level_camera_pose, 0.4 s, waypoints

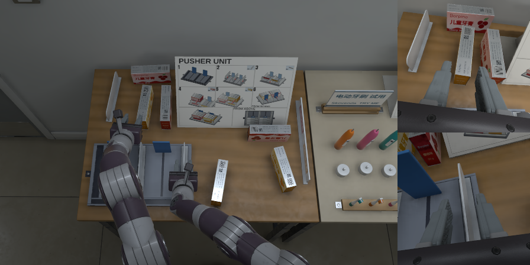R -52 1367 439, -2 59 81, 100 5 -1, 36. L -222 1256 566, 8 61 79, 99 0 -11, 36. Base. Camera 2254, 0 92 38, 100 0 0
R487842360498559581600505499036 L444814391508561579599500489036 B500500500

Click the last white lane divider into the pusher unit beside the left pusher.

R489831360499559581600505498036
